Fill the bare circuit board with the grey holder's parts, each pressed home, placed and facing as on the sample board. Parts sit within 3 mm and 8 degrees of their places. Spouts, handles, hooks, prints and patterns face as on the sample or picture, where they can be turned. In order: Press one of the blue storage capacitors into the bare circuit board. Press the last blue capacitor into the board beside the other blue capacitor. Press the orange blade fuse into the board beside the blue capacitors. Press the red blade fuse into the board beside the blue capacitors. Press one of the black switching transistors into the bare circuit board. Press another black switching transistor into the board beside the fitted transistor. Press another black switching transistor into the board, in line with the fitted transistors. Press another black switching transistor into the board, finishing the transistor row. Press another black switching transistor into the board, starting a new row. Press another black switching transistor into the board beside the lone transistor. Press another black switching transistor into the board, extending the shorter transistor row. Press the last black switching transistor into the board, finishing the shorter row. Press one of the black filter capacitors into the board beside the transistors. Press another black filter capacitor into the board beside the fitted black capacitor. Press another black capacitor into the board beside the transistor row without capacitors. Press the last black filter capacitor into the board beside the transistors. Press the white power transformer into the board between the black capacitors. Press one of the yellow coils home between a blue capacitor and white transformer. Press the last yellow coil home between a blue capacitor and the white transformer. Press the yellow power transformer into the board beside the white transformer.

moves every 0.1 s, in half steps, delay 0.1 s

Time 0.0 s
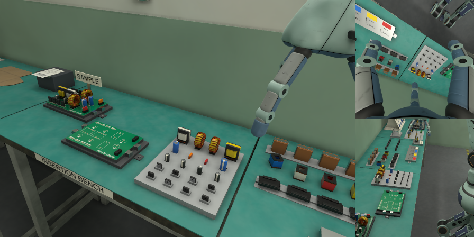C529 R545537324500600500411500546142t500418647i571541647m429541647e469462282

hold
B500502500
B502507500
B504513500
B505520500
B506526500
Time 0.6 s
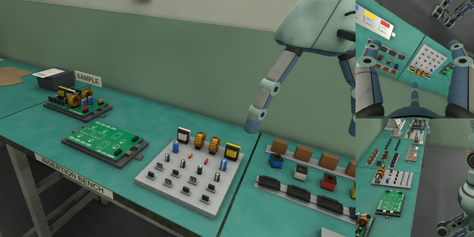C529 R542537326500600500411500546142t500418647i571541647m429541647e467462284

B508530500
B509533500
B509534500
B508534500
B508533500
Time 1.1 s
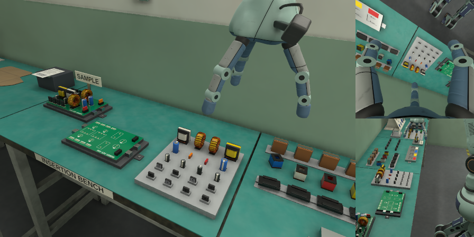C529 R529537338500600500411500546142t500418647i571541647m429541647e455462295

B508530500
B507526500
B505521500
B504515500
B502508500
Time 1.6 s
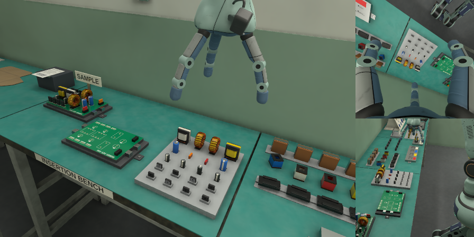C529 R518537348500600500411500546142t500418647i571541647m429541647e443462306

hold
hold
hold
hold
hold
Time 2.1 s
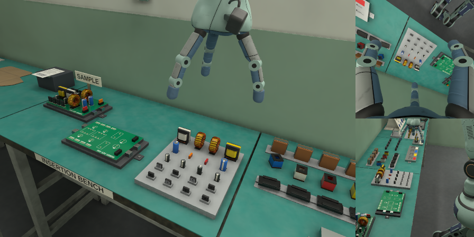C529 R517537349500600500411500546142t500418647i571541647m429541647e442462307

R495500509500506500500t500511500i491495500m509495500
R487502520500512500500t500512500i490494500m510494500
R476514538500520500500t500511500i491495500m509495500
R466534554500526500500t500507499i491495499m509495499
R457562568500528500500t500506500i491495500m509495500
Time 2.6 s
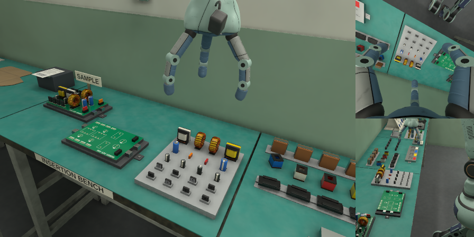C529 R513539355500600500417500556123t500431647i560535647m440535647e441462308

R450586579500526500500t500505500i491495500m509495500
R449596585500524500500t500506500i490494500m510494500
R449596582501526502500t500507500i490494500m510494500
R455588570503530500500t500508500i490494500m510494500
R464578555502532499500t500508500i490494500m510494500
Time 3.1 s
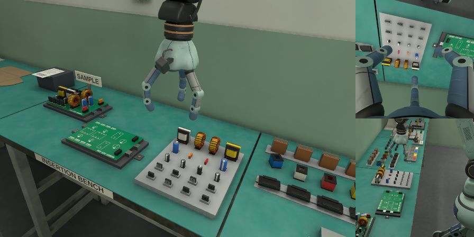C529 R500562376500600499434500575093t500441647i545526647m455526647e445465317

R477560535502524499500t500508500i490494500m510494500
R487546523501516502500t500508500i490494500m511494500
R495532509t500508500i489494500m511494500
R500520503t500511500i489494500m511494500
R500508500t500512500i489494500m511494500
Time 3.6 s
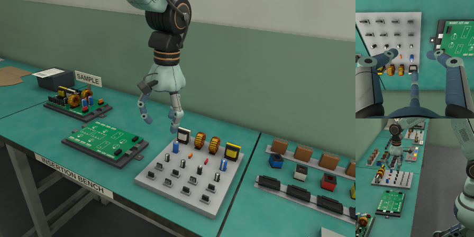C529 R495576383500600499447500585062t500453647i531518647m470517647e448470325

Rt500512500i490494500m510494500
Rt500513500i495497500m505497500
Rt500513500i496498500m504498500
Rt500504500i497498499m503498499
Rt500509496i485492493m514492493
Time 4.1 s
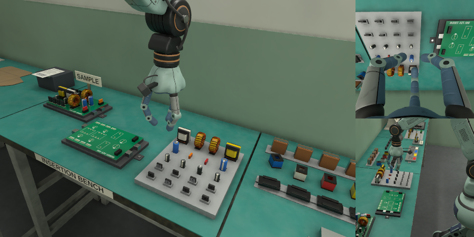C529 R495576383500600500447500585033t500473647i520512647m480512647e448470325

R501502502500496500500t500503499i498499499m502499499
R505514506500482500500t500512496i488493494m512493494
R513530513502462499500t500519492i482489488m519489488
R523554523502432499500t500499502i507504503m493504503
R530572532500408500500
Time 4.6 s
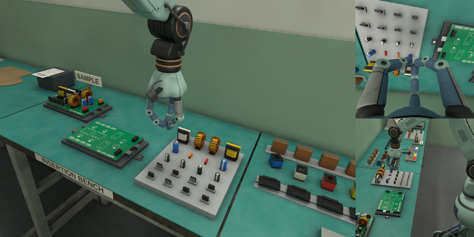C529 R497581386500600500430500572000t500489641i506502640m494502640e450472327

R531574537500400500500
R527564532502404499500m494504502
R520550523502428499500
R513538513502454499500
R506524505502480499500
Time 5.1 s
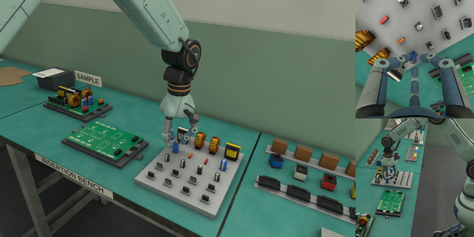C529 R504598393500600500400500501028t500478647i519511647m481511646e459483338

R501514502
R499508498500500500500
hold
hold
Rt500502500i499499500m501500500
Rt500511500i490494500m509495500
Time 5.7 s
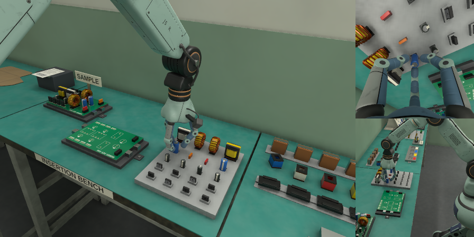C529 R504601394500600500400500496028t500478647i519511647m481511646e461485340

Rt500504498i495497498m504498498
R500502500t500504500i496498500m503498500
Rt500501499i498499499m501499499
Rt500505499i494497498m506497498
Rt500508497i490494495m510494496
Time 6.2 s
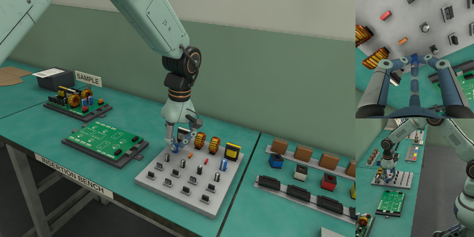C529 R504601394500600500400500496016t500485646i514508647m485508646e461485340

Rt500509496i489493494m511494494
Ri489494494
hold
Rm510494495
hold
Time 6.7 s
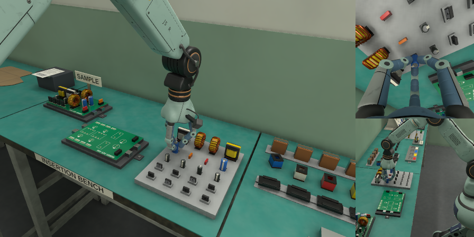C529 R504601394500600500400500496013t500486646i513507646m487508646e461485340

hold
R500490500
R500476500500502500500
R496456501500516500500
R488442501500534500500
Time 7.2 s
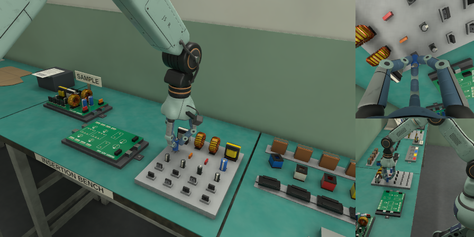C529 R504598394500600500400500498013t500486646i513507646m486508646e460484339

R478448504500562500500
R469464506500586500500
R459482506498594501500
R453494508500596503500
R453500508500596500500
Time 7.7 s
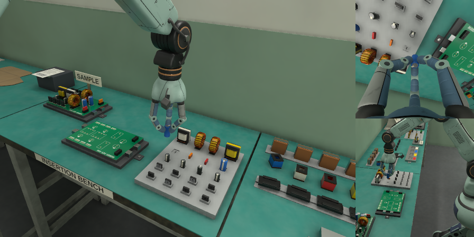C529 R496588395500600500421500562013t500486646i513507646m486508646e454478335

R452500509500598500500
R452500509500596500500
R452500509500594500500
R452500509500594500500
R450500508501596502500
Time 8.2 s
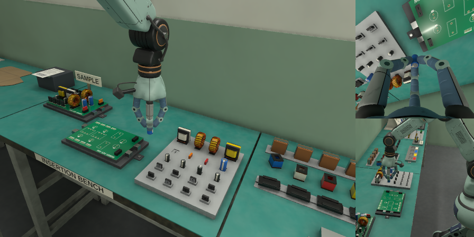C529 R483588397501600500499500600013t500486646i513507646m486508646e448476335

R452500507501596502500
R452500507498594501500
R452500509498594501500
R455502510500594500500
R459510506500598500500
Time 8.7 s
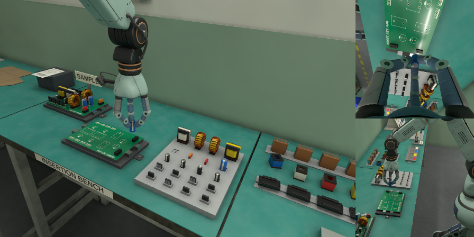C529 R470588399500600499577500564013t500486646i513507646m486508646e443474335

R468522504501594502500
R480530503501572502500
R488530501500544500500
R494522502500522500500
R498514501
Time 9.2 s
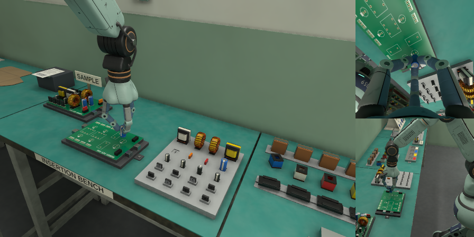C529 R463594400500600500600500505013t500486646i513507646m486508646e442475337

R500506500
R500504500m511495495
hold
hold
hold
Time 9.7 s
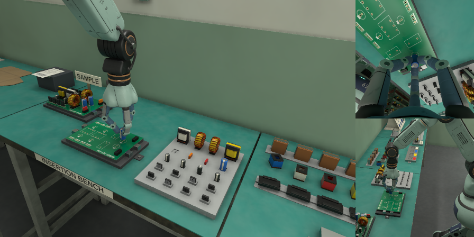C529 R463596401499600500600501504013t500486646i513507646m487508646e442476338

R500502500500498500500
R500506500
R500508500500498500500
R500506500
R500506500
R500506500
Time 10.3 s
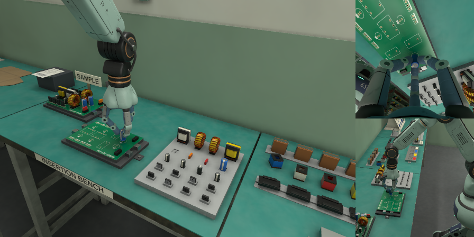C529 R463597401499600500600501505013t500486646i513507646m487508646e442477339

hold
hold
hold
R500506500t500514493i482491489m518490489
R500510500t500522487i473485480m528485479
R499512498t500523486i471484478m529484477
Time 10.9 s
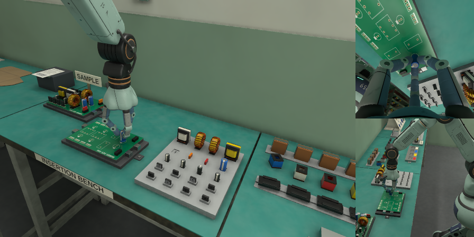C529 R463598401499600500600501505013t500487646i512507646m487508646e443477340

R500514497m529484478
R502508499
R500502500
R500498500
R500496500
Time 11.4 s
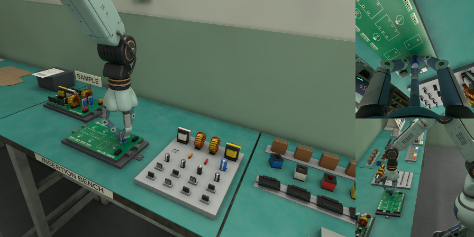C529 R463599400499600500600501505011t500488645i512507645m487507645e443477340

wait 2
R502498499t500512494i484492491m516491491
R502500499t500501500i499500500m501500500
Rt500498500i502501500m498501500
Rt500496500i503502500m497502500
R500502500t500496499i503502499m497502499
Rm497502500
Rt500497500i502502500m498501500
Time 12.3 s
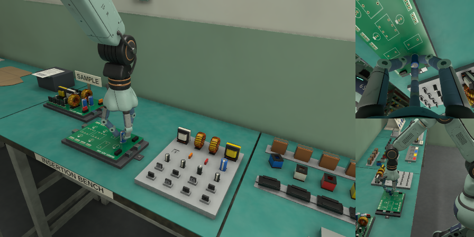C529 R463599400499600500600501505020t500483646i516509646m484509645e443477340

R500498500t500497501i502502501m498501501
R500488500t500497501
R502474499i502501501
R512466496500494500500
R527466492500484500500
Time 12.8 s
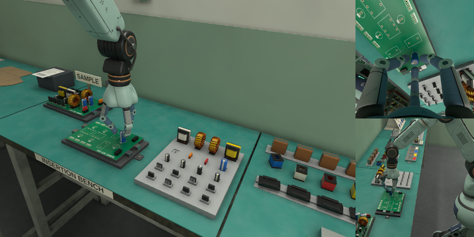C529 R464595400499600500600501506026t500479646i518511646m482511646e442476338

R551478484500472500500
R576492474500464500500
R598500467500462500500
R613502464499464498500
R619500461499464498500
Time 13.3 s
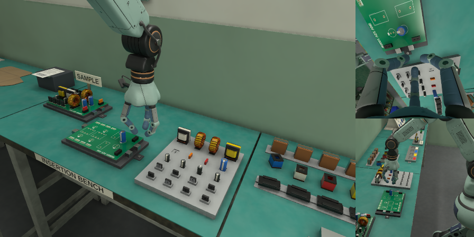C529 R483591394499600500594501534027t500479646i519511647m482511646e447475335

R616500461500464500500
R616500461500462500500
R618500460499462498500
R619502461500462497500
R615502462500460497500
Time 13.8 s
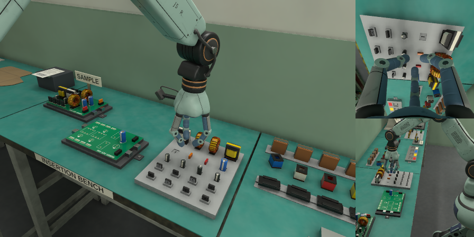C529 R515591383499600500577501564027t500479646i519511647m482511646e461481333

R597500469499456498500
R575502476499454498500
R552514483500464497500
R530528490502476499500
R515536496
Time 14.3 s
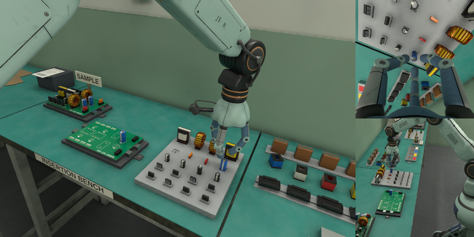C529 R536593376500600500549500587027t500479646i519511647m482511646e473489332

R504538499
R500530500
R498518501
hold
hold
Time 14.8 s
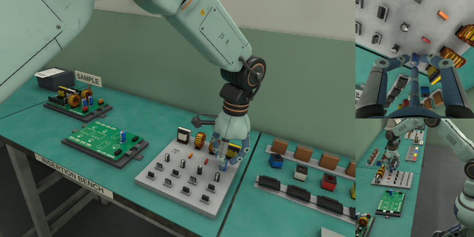C529 R538601376500600500547500589027t500479646i519511647m482511646e477493334

hold
Rt500510500i491495500m509495500
R499502498t500502499i496498498m503498499
Rt500503500i497498500m503498500
Rt500504500
Rt500504501i501501501m499501501
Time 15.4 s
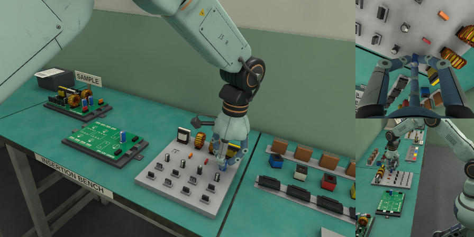C529 R537601376500600500547500588018t500483646i514508646m486508646e477493334

Rt500505500
Rt500501498i496498498m504498498
Rt500504497i491495496m508495496
Rt500506496i488493494m511493494
Ri490494495
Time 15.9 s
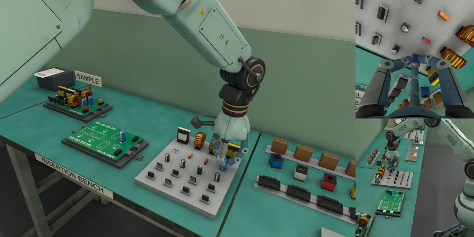C529 R537601376500600500547500588014t500487646i514508646m486508646e477493334

Rm510496495
R500502500
hold
hold
hold
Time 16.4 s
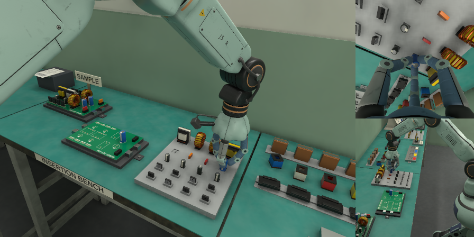C529 R537601376500600500547500588013t500487645i514507646m487507646e477493334

R500490500
R498478501
R488458504
R472442506500502500500
R444448513498506501500
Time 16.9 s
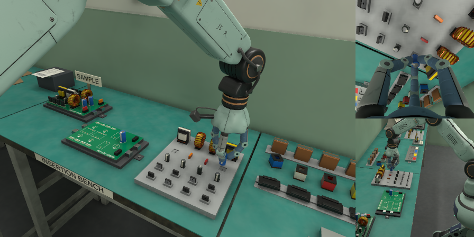C529 R536594377500600500547500588013t500487645i514507646m487507646e475490333

R421466518498508501500
R397482524
R384494526
R375500528
R375500528500498500500
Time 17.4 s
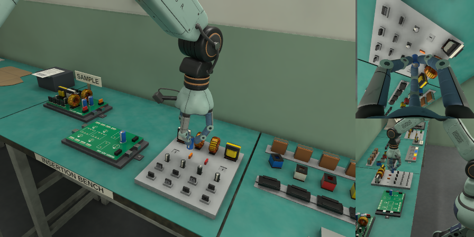C529 R510588382500600500550500586013t500487645i514507646m487507646e460479331

R375500528498496501500i490494495m509495496
R375500528500494503500
R378500528500494503500
R379502527500494503500
R397510524
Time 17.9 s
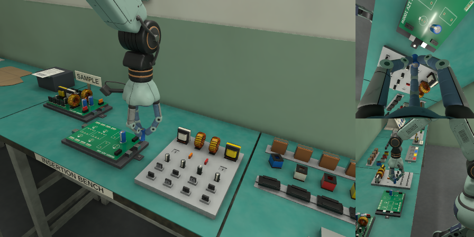C529 R476588390500600499547501589013t500487645i513507646m487507646e445472330

R418520518501500502500
R447528513501502502500
R469530509
R487524503
R497516500
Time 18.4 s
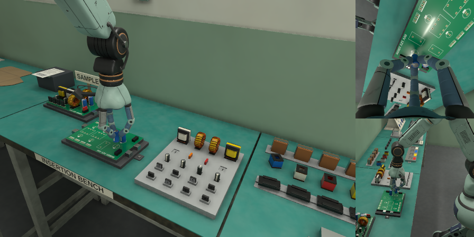C529 R460594393500600500546501589013t500487645i514507646m487507646e440472333

hold
R500502500
R500502500
hold
hold
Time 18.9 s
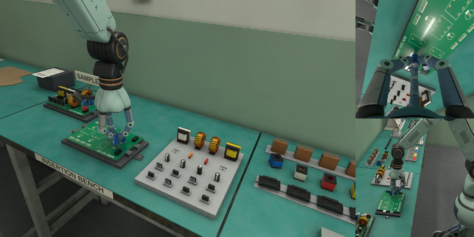C529 R459596393500600500546501589013t500487645i513507646m487507646e440473334

hold
R500500497506498498500
R499502496512498496500
R499502496509498495500
R499504498
R500504500
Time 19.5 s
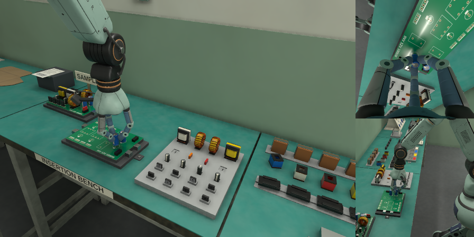C529 R460596393502600505545495589013t500487645i513507646m487507646e440471332

R500504500
R500506500
R500506500t500505498i491493495m509494495
hold
hold
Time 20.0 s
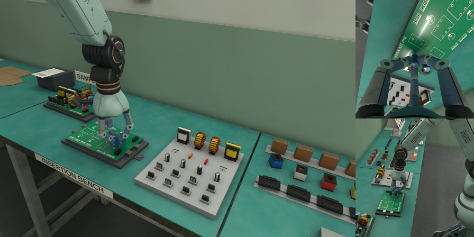C529 R459598393502600505545494589013t500487645i514507646m486507646e440472333

hold
R500506500t500512494i483490490m516491490
R500512500t500520488i474485481m526486481
R499514498t500522486i472484478m528485479
R499516498t500521487
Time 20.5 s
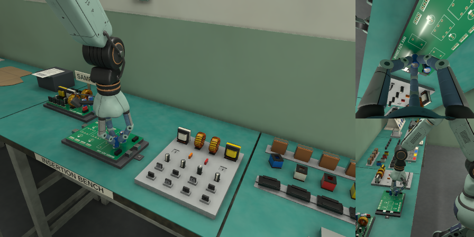C529 R459598393502600505545494589011t500487645i513506645m487505645e440472333

R500510500t500520488m527485480
R500502500t500520488i472485479m528486480
R500500500
R500498500
hold
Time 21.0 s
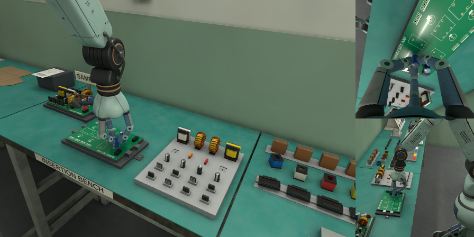C529 R459599393502600505545494589011t500488645i513506645m487506645e440472333

R500498500
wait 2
Rt500511494i484492491m515492491
R500500500t500501500i499500500m501500500
Rt500498500i502501500m498501500
Rt500496500i503502500m497502500
Ri503501499m497502499
Rm498501500
R500498500t500501500i499500500m501500500
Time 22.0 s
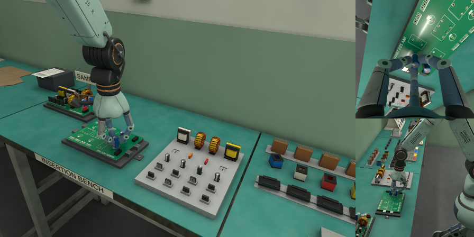C529 R459598393502600505545494589018t500484645i516508646m484508645e440472333

R500486500t500499501i499501501m501500501
R502474499500502500500t500498501m501501501
R512466499500512500500i500501501m500501501
R526466498501526502500t500498501
R549480495500546503500
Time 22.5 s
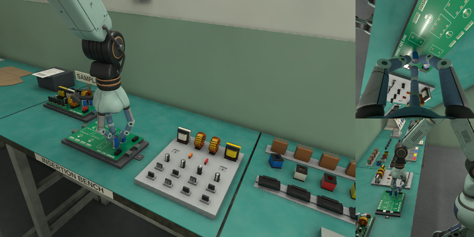C529 R460594393502600505548494587020t500482646i516509646m484509646e439470331

R571494494498564504500
R591500491498574504500
R603500489498576504500m500501500
R608500490498578504500
R611502490498578501500
